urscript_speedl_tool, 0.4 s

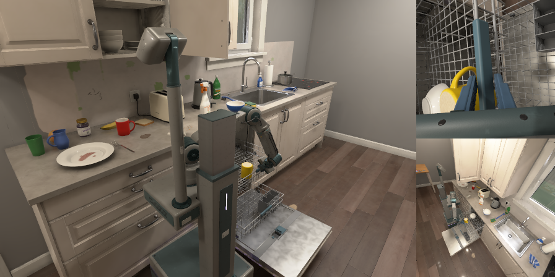R 356 864 1429, -18 70 69, 53 66 -54, 25. Base. Camera 1508, 0 40 91, 100 1 0

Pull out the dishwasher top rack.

speedl(in_tool([0.034, 0.099, -0.081, 0.00, 0.00, 0.00]), a=5)
rq_move(255)
set_base([0.000, 0.000, 0.000])
